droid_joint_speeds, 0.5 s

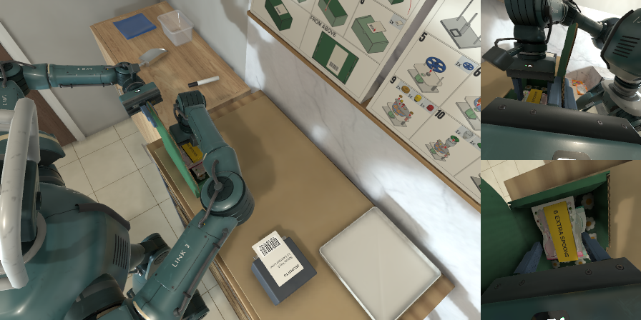R joints 99 -15 -104 62 -68 76 -11, 420 172 72, -9 10 -99, 99 -9 -10, 77. L joints 63 83 -77 104 -7 73 -104, 364 240 178, -9 -99 -8, -100 9 -4, 2. Torso joints 358. Base. Camera 215 -308 815, 35 40 -85, 78 -63 2

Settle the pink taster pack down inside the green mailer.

[-0.04, -0.08, 0.01, -0.15, 0.03, 0.05, -0.06, 0.30, 0.00, 0.00, 0.00, 0.00, 0.00, 0.00, 0.00, 1.00, 0.000, 0.000, 0.000, 0.000]
